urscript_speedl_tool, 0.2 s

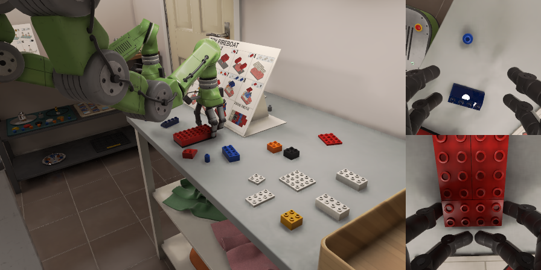R -2 449 964, 1 100 0, -51 0 86, 63, tips 18 -40 146, 18 40 146, -18 9 140, -18 -9 140. L -200 394 1102, 0 100 -1, 46 1 89, 78, tips 19 47 146, 18 -47 147, -18 -47 146, -18 47 147. Base. Camera 469, -3 44 90, 100 7 0

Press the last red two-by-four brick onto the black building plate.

speedl(in_tool([0.003, -0.001, -0.011, 0.00, 0.00, 0.00]), a=5) # right
rq_move(83) # right
set_thumb([0.000, -0.064, 0.000]) # right
set_index([0.000, 0.065, 0.006]) # right
set_middle([0.000, 0.145, 0.030]) # right
set_ring([0.000, -0.146, 0.028]) # right
speedl(in_tool([0.000, -0.002, -0.001, 0.00, 0.00, 0.00]), a=5) # left
rq_move(98) # left
set_thumb([0.000, 0.000, 0.000]) # left
set_index([0.000, 0.000, 0.000]) # left
set_middle([0.000, 0.000, 0.000]) # left
set_ring([0.000, 0.000, 0.000]) # left
set_base([0.000, 0.000, 0.00])
